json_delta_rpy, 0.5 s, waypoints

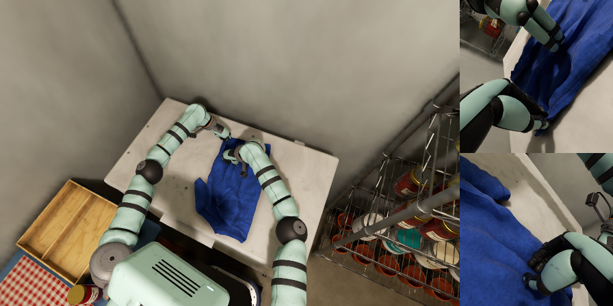R 588 130 60, 5 0 -100, 5 100 0, 10, tips 13 29 103, 18 51 104, 3 52 104. L 687 208 51, 17 1 -99, -7 100 0, 0, tips 12 -32 106, 17 -41 105, 6 -40 107. Base. Camera 217 -120 966, 40 27 -88, 42 -90 -8

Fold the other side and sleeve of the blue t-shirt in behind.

{"right": {"position": {"x": 1.6, "y": 0.2, "z": -15.6}, "rotation": {"roll": -0.1, "pitch": 0.1, "yaw": 0.5}, "grip": 0.21, "thumb": {"thumb_x": -0.3, "thumb_y": -4.8, "thumb_z": 1.6}, "index": {"index_x": 0.0, "index_y": 2.7, "index_z": 1.6}, "middle": {"middle_x": 0.0, "middle_y": 2.3, "middle_z": 0.4}}, "left": {"position": {"x": 0.0, "y": -0.2, "z": 0.0}, "thumb": {"thumb_x": 2.9, "thumb_y": -24.6, "thumb_z": -9.9}, "index": {"index_x": -1.0, "index_y": 13.2, "index_z": -5.8}, "middle": {"middle_x": -1.6, "middle_y": 9.8, "middle_z": -5.4}}, "base": {"forward": 0.1, "left": 0.0, "turn_left": 0.0}}
